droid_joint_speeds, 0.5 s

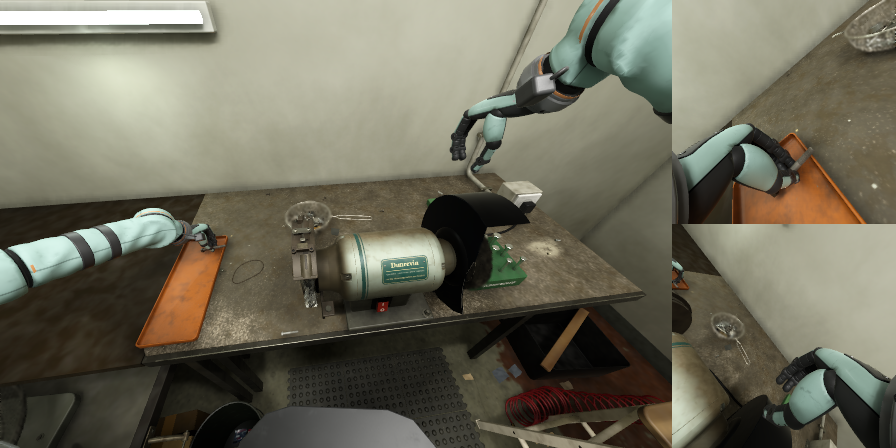R joints 83 72 -38 112 122 -110 77, 455 -205 373, 0 1 -100, 95 30 0, 28, tips 12 19 104, 18 60 105, 3 60 106. L joints 54 74 -70 84 78 -40 57, 553 402 21, 0 -15 -99, -99 -15 3, 3, tips 13 -32 105, 17 -47 106, 3 -48 105. Torso joints 323. Base. Head 2 40. Camera 103 2 549, 73 2 -68, 3 -100 0

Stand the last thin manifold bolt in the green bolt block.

[0.00, 0.00, 0.00, 0.00, 0.00, 0.00, 0.00, 0.65, 0.000, 0.000, 0.000, 0.000, 0.000, 0.000, 0.000, 0.000, 0.000, 0.03, 0.03, 0.01, 0.03, 0.03, -0.04, 0.00, 1.00, 0.000, 0.000, 0.000, 0.001, 0.002, -0.001, 0.000, 0.000, 0.000, 0.000, 0.000, 0.000, 0.000, 0.00, 0.00]
